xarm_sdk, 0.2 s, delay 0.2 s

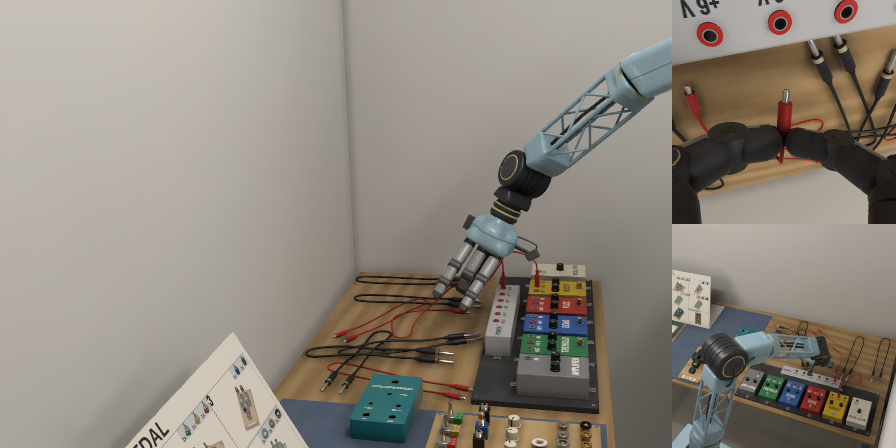R 719 -146 84, 41 23 -89, -4 97 23, 2, tips 0 -14 158, 30 108 170, 0 11 160, -30 100 175. Base. Camera 241 1500 722, 41 -87 -27, -91 -41 -5
arm.set_servo_cartesian([719.0, -145.8, 83.8, 165.4, 23.9, 176.4])
arm.set_gripper_position(11)
arm.move_thumb(0.0, -14.0, 157.6)
arm.move_index(30.3, 108.2, 170.2)
arm.move_middle(0.0, 11.3, 159.9)
arm.move_ring(-30.3, 99.9, 174.6)
base.move(0.0, 0.0, 0.0)

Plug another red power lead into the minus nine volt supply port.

arm.set_servo_cartesian([716.3, -145.0, 81.1, 163.6, 26.2, 179.7])
arm.set_gripper_position(0)
arm.move_thumb(0.0, -11.6, 156.3)
arm.move_index(30.3, 109.0, 169.8)
arm.move_middle(0.0, 5.5, 157.0)
arm.move_ring(-30.3, 99.7, 174.7)
